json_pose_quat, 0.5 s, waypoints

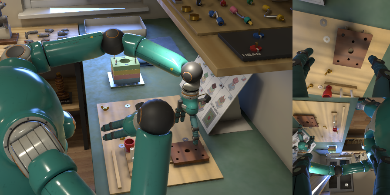R 302 -245 332, 8 76 -64, -100 10 -1, 126, tips 0 -75 146, 12 74 147, -12 74 147. L 586 -32 101, 0 2 -100, -7 -100 -2, 123, tips 0 71 145, 12 -70 147, -12 -69 146. Base. Camera 44 -950 877, 33 79 -52, 92 -39 0
{"right": {"position": [0.302, -0.245, 0.332], "rotation": [0.316, -0.609, 0.670, 0.283], "gripper": 0.126, "thumb": [0.000, -0.075, 0.146], "index": [0.012, 0.074, 0.147], "middle": [-0.012, 0.074, 0.147]}, "left": {"position": [0.586, -0.032, 0.101], "rotation": [0.009, -0.999, 0.034, 0.000], "gripper": 0.123, "thumb": [0.000, 0.071, 0.145], "index": [0.012, -0.070, 0.147], "middle": [-0.012, -0.069, 0.146]}, "base": [0.000, 0.000, 0.000]}

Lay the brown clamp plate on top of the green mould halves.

{"right": {"position": [0.302, -0.243, 0.332], "rotation": [0.315, -0.610, 0.670, 0.282]}, "left": {"position": [0.586, -0.031, 0.100], "rotation": [0.008, -0.999, 0.034, 0.000], "gripper": 0.124, "thumb": [0.000, 0.071, 0.146]}, "base": [0.011, 0.047, -0.139]}
